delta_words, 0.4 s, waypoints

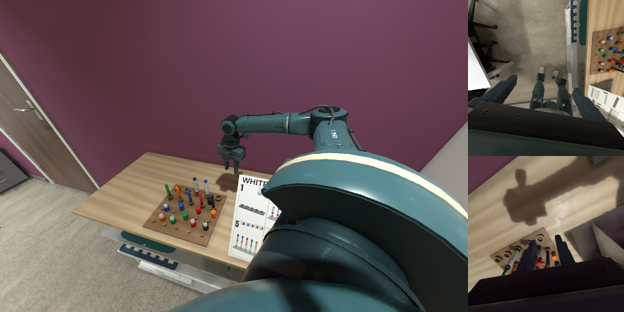R -12 450 523, 0 100 0, 85 0 -52, 36. L -372 182 26, 0 100 0, 61 0 79, 110. Base. Head -52 36. Camera 625, 0 59 81, 100 0 0

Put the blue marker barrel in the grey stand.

R left 113 down 29 near 16 tipaway 0 L right 0 B500500500
